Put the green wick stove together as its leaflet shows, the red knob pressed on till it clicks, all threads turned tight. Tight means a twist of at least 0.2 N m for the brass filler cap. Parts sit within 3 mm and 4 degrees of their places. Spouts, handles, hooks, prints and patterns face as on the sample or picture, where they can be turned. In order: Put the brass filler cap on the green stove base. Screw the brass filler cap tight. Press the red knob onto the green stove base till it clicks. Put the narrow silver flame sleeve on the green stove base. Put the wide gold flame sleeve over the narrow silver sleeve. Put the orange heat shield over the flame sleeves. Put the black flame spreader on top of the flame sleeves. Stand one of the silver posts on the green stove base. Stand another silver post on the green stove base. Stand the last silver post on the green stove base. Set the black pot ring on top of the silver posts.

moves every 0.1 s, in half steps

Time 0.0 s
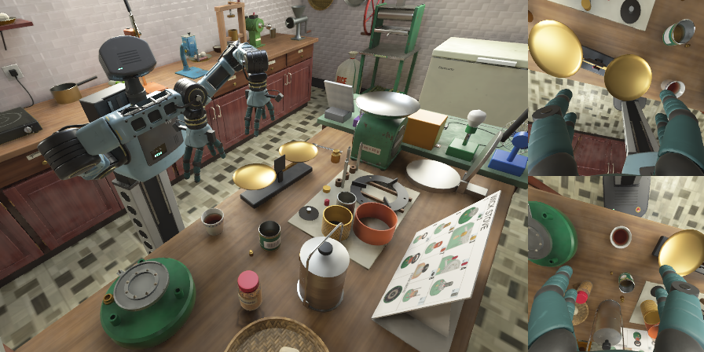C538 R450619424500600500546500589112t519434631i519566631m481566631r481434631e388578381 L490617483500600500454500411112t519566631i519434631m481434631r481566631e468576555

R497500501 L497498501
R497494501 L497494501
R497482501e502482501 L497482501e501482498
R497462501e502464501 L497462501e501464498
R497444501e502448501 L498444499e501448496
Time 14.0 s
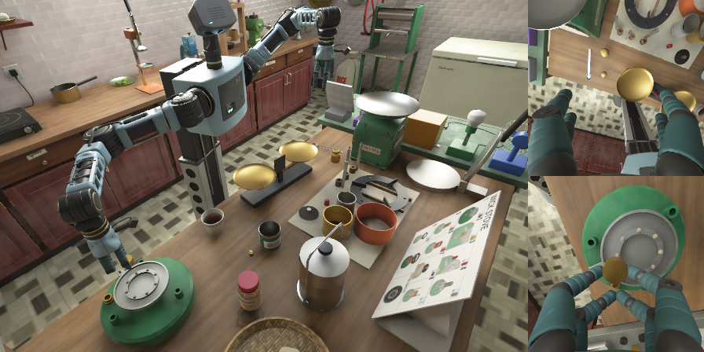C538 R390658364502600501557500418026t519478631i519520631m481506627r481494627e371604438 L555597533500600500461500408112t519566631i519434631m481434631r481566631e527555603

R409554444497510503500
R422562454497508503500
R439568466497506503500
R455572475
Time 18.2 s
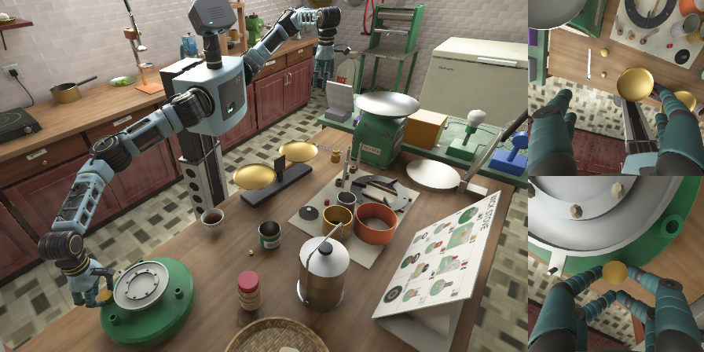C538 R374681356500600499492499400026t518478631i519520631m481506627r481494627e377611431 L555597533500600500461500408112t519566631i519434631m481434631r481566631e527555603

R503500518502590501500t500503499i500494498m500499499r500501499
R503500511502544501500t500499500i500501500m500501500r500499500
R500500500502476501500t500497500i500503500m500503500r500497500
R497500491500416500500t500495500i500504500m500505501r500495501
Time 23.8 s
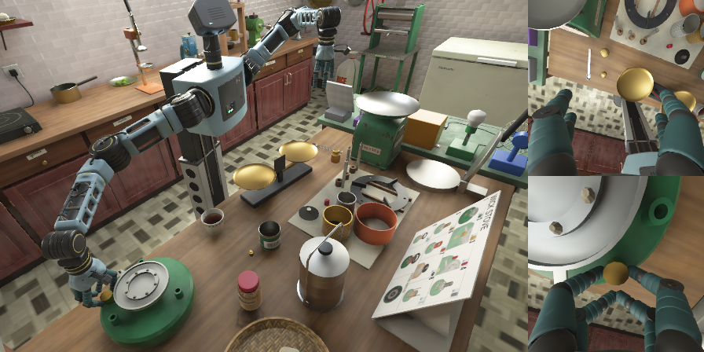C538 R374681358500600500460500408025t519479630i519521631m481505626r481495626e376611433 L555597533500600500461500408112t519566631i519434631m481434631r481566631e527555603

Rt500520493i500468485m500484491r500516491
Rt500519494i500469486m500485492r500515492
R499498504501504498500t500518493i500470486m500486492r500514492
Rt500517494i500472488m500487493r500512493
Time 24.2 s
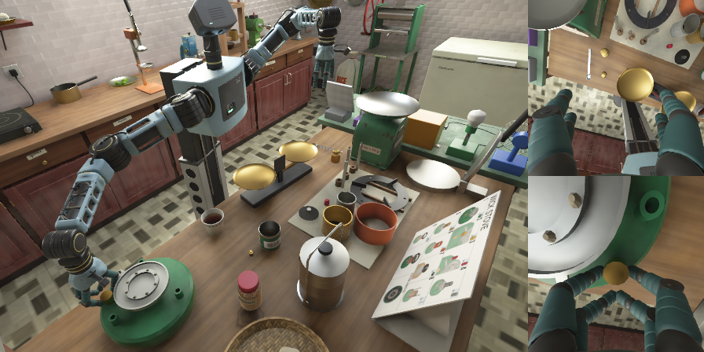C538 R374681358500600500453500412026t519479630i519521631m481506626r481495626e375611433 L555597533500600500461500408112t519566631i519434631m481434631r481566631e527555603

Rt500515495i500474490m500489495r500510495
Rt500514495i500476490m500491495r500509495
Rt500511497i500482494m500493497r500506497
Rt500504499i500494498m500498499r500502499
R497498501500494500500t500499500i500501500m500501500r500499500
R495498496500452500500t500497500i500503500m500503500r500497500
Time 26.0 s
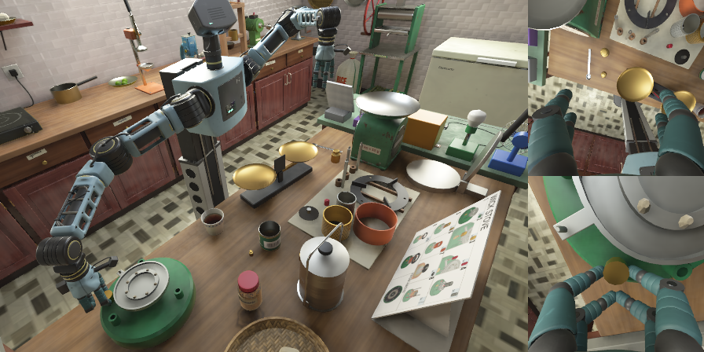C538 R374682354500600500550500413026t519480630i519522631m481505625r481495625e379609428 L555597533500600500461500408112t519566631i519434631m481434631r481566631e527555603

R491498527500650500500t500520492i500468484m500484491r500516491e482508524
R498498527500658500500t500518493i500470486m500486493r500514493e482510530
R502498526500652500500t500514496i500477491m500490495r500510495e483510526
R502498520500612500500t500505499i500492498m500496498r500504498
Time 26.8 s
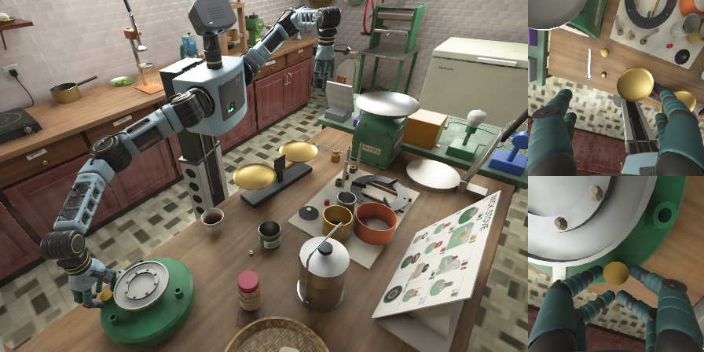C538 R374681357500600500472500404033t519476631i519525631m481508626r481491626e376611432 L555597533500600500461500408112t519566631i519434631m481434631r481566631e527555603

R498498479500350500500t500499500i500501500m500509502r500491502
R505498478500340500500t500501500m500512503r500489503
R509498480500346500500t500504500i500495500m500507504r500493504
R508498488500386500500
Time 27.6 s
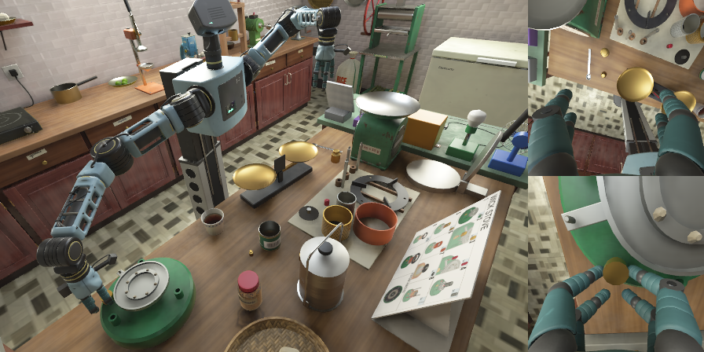C538 R375682353500600501571500430028t519478630i519522631m481516630r481484630e380609427 L555597533500600500461500408112t519566631i519434631m481434631r481566631e527555603

R491498516500594500500t500529485i500456472m500461473r500539473
R489496522500632500500t500526487i500460476m500476483r500524483
R491496527500650500500t500525489i500462478m500478486r500522485e482508524
R497496528500658500500t500524490i500463480m500480488r500521487e481510526
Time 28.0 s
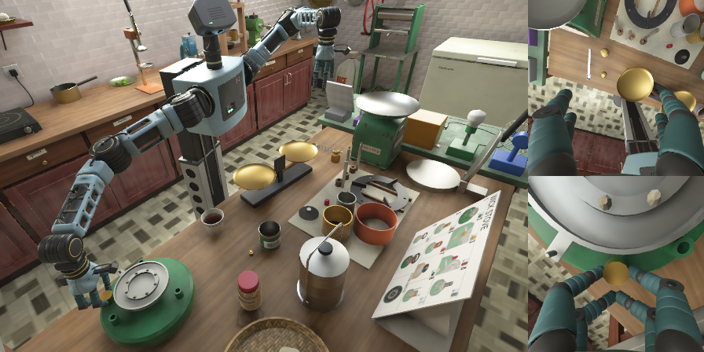C538 R374682355500600500512500401025t519480629i519521631m481505625r481495626e378610430 L555597533500600500461500408112t519566631i519434631m481434631r481566631e527555603

R502496528500652500500t500518494i500471487m500485492r500516491e483510528
R502496521500612500500t500506498i500490497m500495497r500506497
R500496513500558500500t500499500i500501500m500501500r500499500
R498496499500482500500t500497500i500503500m500503500r500497500
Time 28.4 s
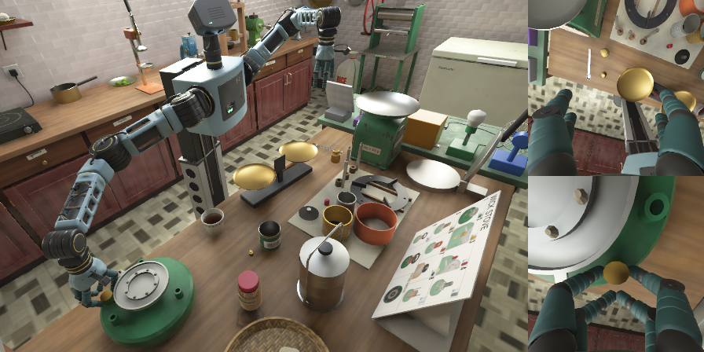C538 R374682358500600500459500409028t519478630i519523631m481506626r481494626e375611433 L555597533500600500461500408112t519566631i519434631m481434631r481566631e527555603

R495498488500416500500t500497500i500503500m500503500r500497500
R497498482500372500500
R498500479500350500500
R505498478500342500500t500501500m500510502r500490502
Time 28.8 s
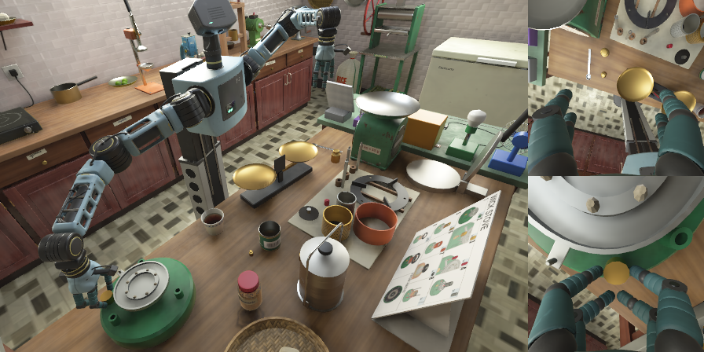C538 R374682356500600500510500400034t519476630i519525631m481509626r481491626e377610430 L555597533500600500461500408112t519566631i519434631m481434631r481566631e527555603

R509498480500346500500t499504501i500495500m500508505r500492505
R509498486500386500500t499505501r500494504
R506498494500432500500t500503501i500495500
R501498498500472500500t500505498i500490497m500494498r500507498
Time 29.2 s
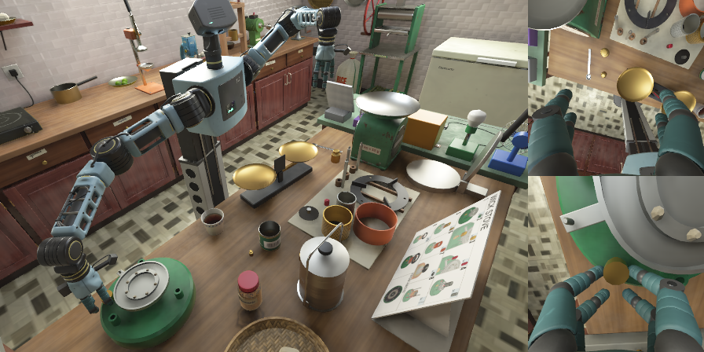C538 R375681353500600500571500429029t519478631i519523632m481517631r481483631e380609427 L555597533500600500461500408112t519566631i519434631m481434631r481566631e527555603

R499498502500498500500t500518492i500471487m500475487r500525487
R496498505500528500500t500528485i500457473m500462474r500538474
R493498510500558500500t500529485i500456471m500468476r500532476
R492496512500580500500t500530485i500456471m500471479r500529479
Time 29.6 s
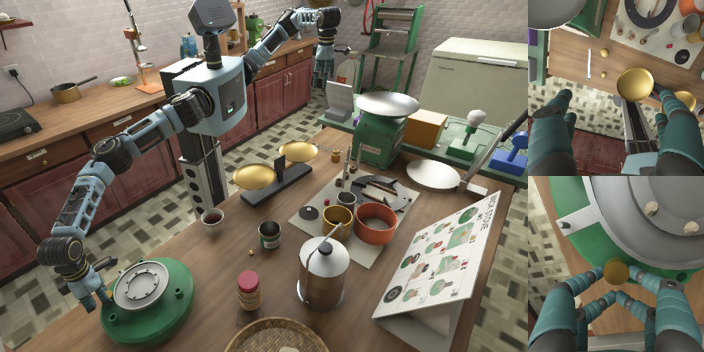C538 R375682353500600500564500423025t519480630i519521631m481505626r481495626e380609427 L555597533500600500461500408112t519566631i519434631m481434631r481566631e527555603

R491496514500590500500t500529485m500472479
R493498517500594500500r500528479
R495498517500596500500t500528486i500456473m500472480r500528480e489506515
R496498518500598500500e489510522
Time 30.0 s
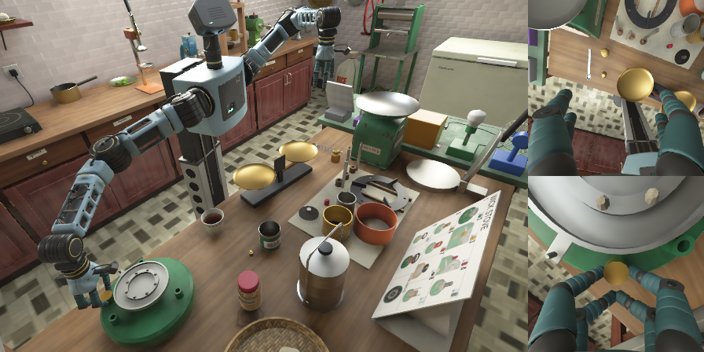C538 R374682355500600500520500402025t519480630i519521631m481505626r481495626e378610430 L555597533500600500461500408112t519566631i519434631m481434631r481566631e527555603

R498498518500598500500i500457474m500473481r500527481
R501496517500596500500t500527487i500458474m500474481r500526481
R503498518500592500500i500459475
R502498513500568500500t500526488i500459476m500475482r500525482
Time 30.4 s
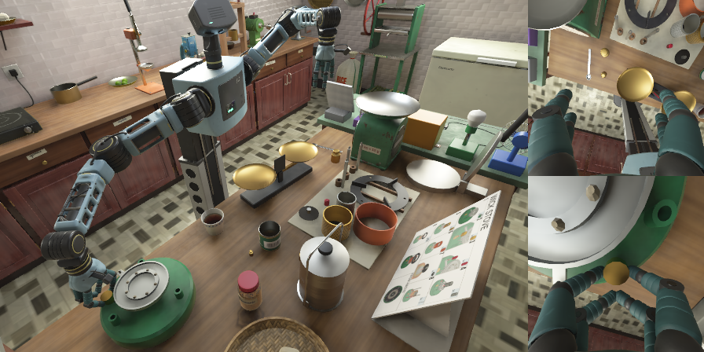C538 R374682358500600500464500407025t519480630i519521631m481505626r481495626e376611432 L555597533500600500461500408112t519566631i519434631m481434631r481566631e527555603

Rm500475483
hold
Ri500460477m500476483r500524483
hold
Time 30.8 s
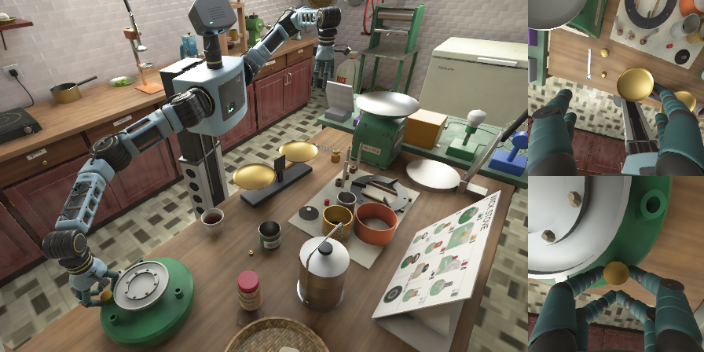C538 R374682358500600500453500412025t519480630i519521631m481505626r481495626e375611433 L555597533500600500461500408112t519566631i519434631m481434631r481566631e527555603

hold
R497496503500502500500t500520492i500469485m500481488r500519488
R497496501500494500500t500507498i500489497m500493497r500507497
R496496494500454500500t500499500i500501500m500501500r500499500
R495496488500404500500t500497500i500503500m500503500r500497500
R495498482500366500500t500496500i500504500m500504500r500496500
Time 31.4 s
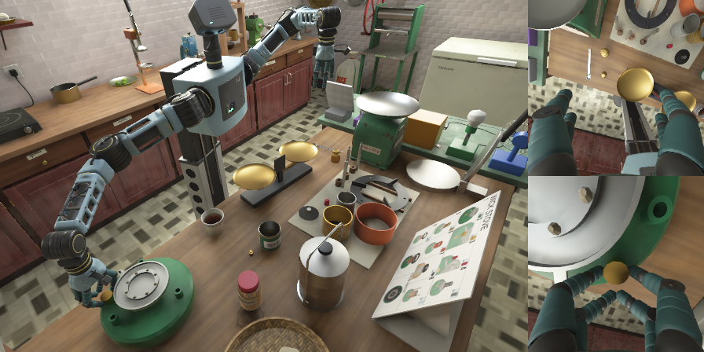C538 R374682357500600500470500405030t519477630i519524631m481507627r481493627e376611432 L555597533500600500461500408112t519566631i519434631m481434631r481566631e527555603

R500498479500346500500
R505498477501340498500i500502500
R509498480500346500500t500504501i500495500m500507504r500492504
R509498486498386499500t500509501i500495500r500493504
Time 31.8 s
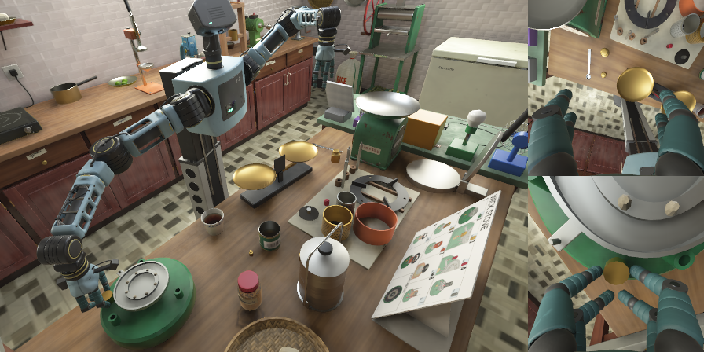C538 R374682354500600501549500413034t519476630i519526631m481511628r481489628e379610428 L555597533500600500461500408112t519566631i519434631m481434631r481566631e527555603

Rt500503501i500495500
Ri500498500m500502501r500499501
R499498502500496500500t500512495i500480493m500483493r500517493
R496498505500528500500t500523489i500464482m500468481r500532481
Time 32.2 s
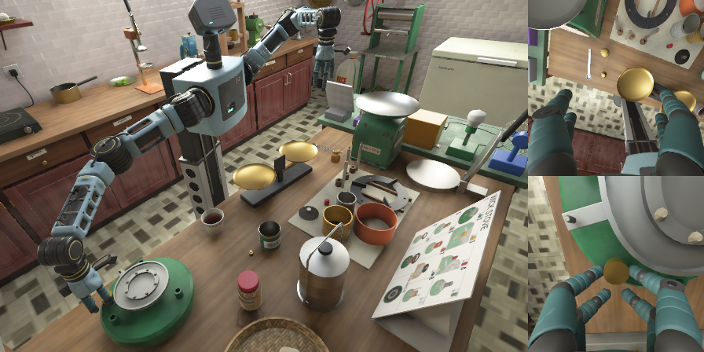C538 R375682353500600500572500430027t519479631i519522631m481513630r481488630e380609427 L555597533500600500461500408112t519566631i519434631m481434631r481566631e527555603

R493498510500558500500t500527487i500460477m500466477r500534477
R491498514500580500500t500524489i500463480m500476484r500524484
R493498517500590500500t500523490i500465481m500478486r500522486
R495498517500594500500t500522491i500465482m500479487r500521487
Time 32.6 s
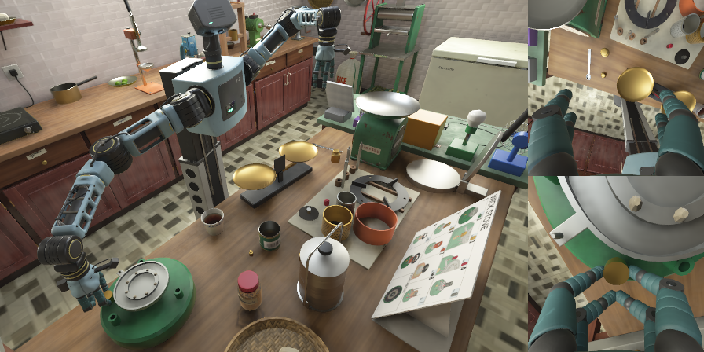C538 R374682354500600500549500413025t519480630i519521631m481505627r481495627e378609429 L555597533500600500461500408112t519566631i519434631m481434631r481566631e527555603

R495498517500596500500t500521491i500466483e490508512
R496498518500596500500m500480487r500520487e490512518
R498498518500598500500e490512518
R501498517500596500500i500467483m500480488r500520488e491506516
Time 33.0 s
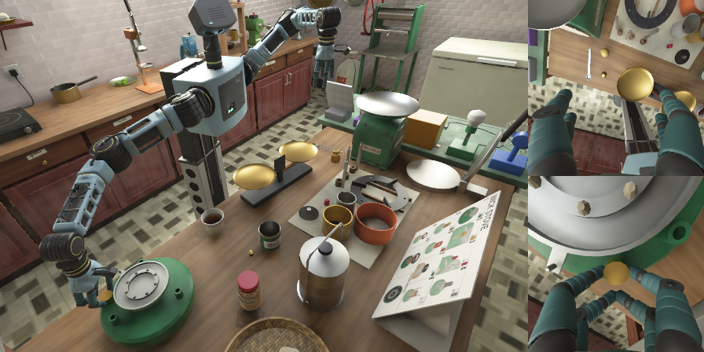C538 R374682356500600500494500400025t519480630i519521631m481505627r481495627e377611431 L555597533500600500461500408112t519566631i519434631m481434631r481566631e527555603

R503498518501592498500t500516494i500474489m500485491r500515491
R502496513501566498500t500505498i500491497m500495497r500505497
R500496506500530500500t500499500i500501500m500501500r500499500
R497496497500468500500t500497500i500503500m500503500r500497500
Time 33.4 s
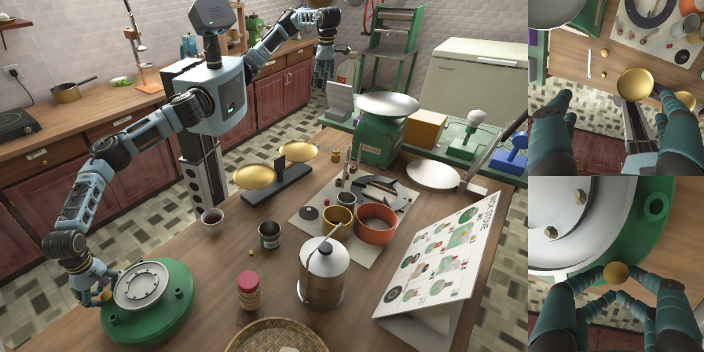C538 R374682358500600500458500409027t519479630i519522631m481506627r481494627e376611433 L555597533500600500461500408112t519566631i519434631m481434631r481566631e527555603

R495498488500412500500t500496500i500505500m500504500r500496500
R497498482500370500500t500494500i500505500m500513502r500487502
R500498479500350500500i500502500m500515503r500485503
R505498478500342500500t500500501i500499500m500513503r500487503
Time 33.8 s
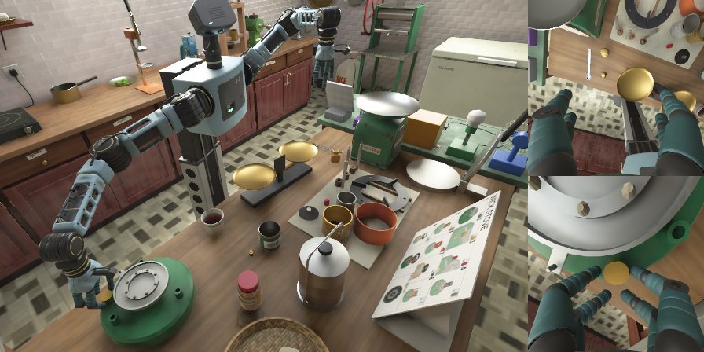C538 R374682356500600500510500400039t519472630i519527631m481517629r481483629e377610430 L555597533500600500461500408112t519566631i519434631m481434631r481566631e527555603

R509498480500346500500t499505500i500494500m500500502r500500502
R509498486500386500500t499511500i500490500m500498501r500502501
Rt500505500i500495500m500497501r500503501
Rt500499500i500499499m500500501r500500501
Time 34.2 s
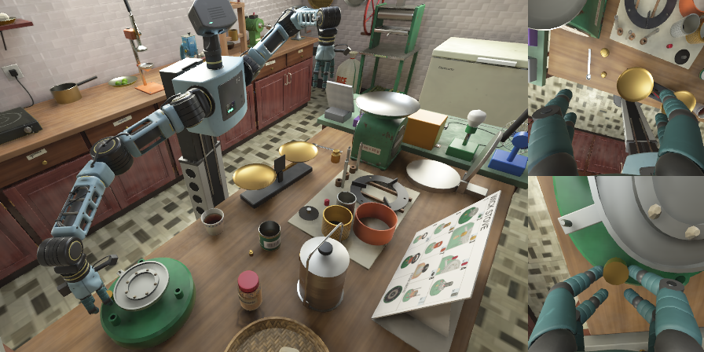C538 R375682353500600500569500428029t518478631i519523632m481519631r481481631e380609427 L555597533500600500461500408112t519566631i519434631m481434631r481566631e527555603

R499498502498498499500t500512495i500480492m500482493r500518493
R496498505500528500500t500525489i500462480m500465480r500535480
R493498510500558500500t500532483i500453469m500459469r500541469
R491498514500580500500i500455470m500471477r500529477
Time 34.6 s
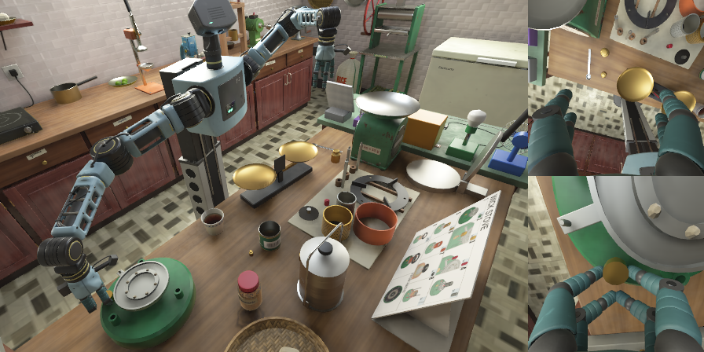C538 R375682353500600500567500426025t519479630i519521631m481505626r481495626e380609427 L555597533500600500461500408112t519566631i519434631m481434631r481566631e527555603

R491498516500590500500t500532484i500455470m500471478r500529478
R493498517500594500500
R495498517500596500500t500531485m500472479e489508520
R496498518500596500500
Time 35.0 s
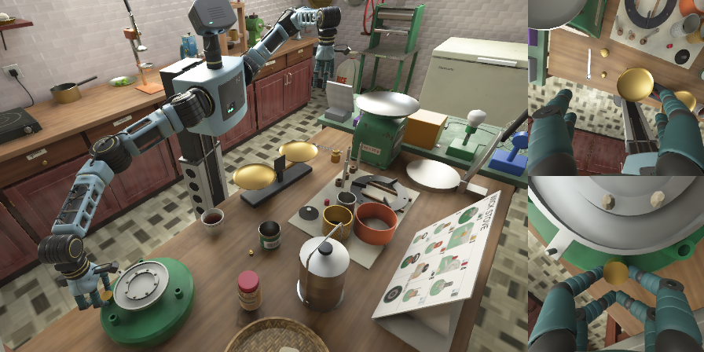C538 R374682355500600500520500402025t519480630i519521631m481505626r481495626e378610430 L555597533500600500461500408112t519566631i519434631m481434631r481566631e527555603

R498498518500596500500t500530485i500456471r500528479
R500498519500596500500
R503498518500592500500i500456472m500473480r500527480
R502498513500568500500
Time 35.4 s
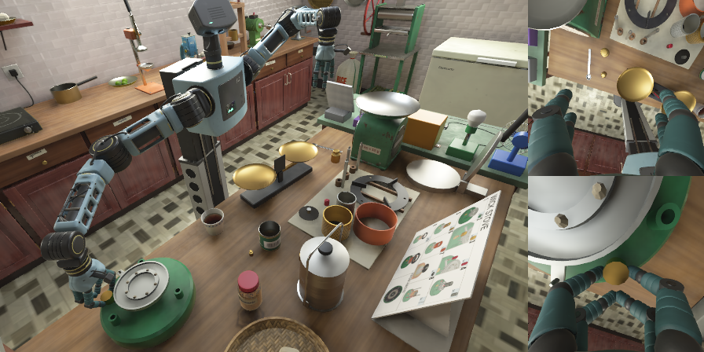C538 R374682357500600500469500405025t519480630i519521631m481505626r481495626e376611432 L555597533500600500461500408112t519566631i519434631m481434631r481566631e527555603

hold
R500498506500518500500i500457472
Rt500529486
Rm500473481
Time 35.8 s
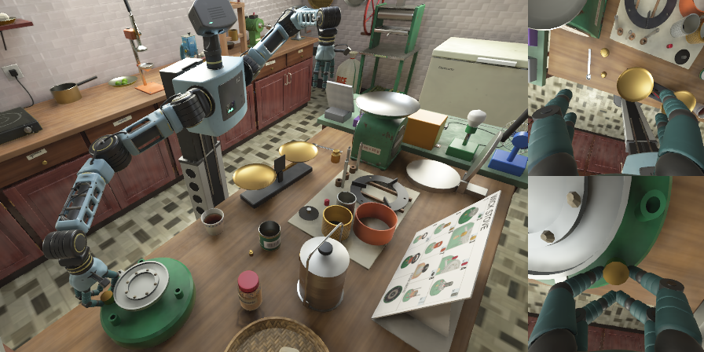C538 R374682358500600500454500411025t518480630i519521631m481505626r481495626e375611433 L555597533500600500461500408112t519566631i519434631m481434631r481566631e527555603

hold
Rt500523491i500465482m500479487r500521487
Rt500508498i500487496m500492496r500508496
R497498503501496498500t500499500i500501500m500501500r500499500
R496498499501464498500t500497500i500503500m500503500r500497500
R494498492500430500500t500496500i500504500m500504500r500496500
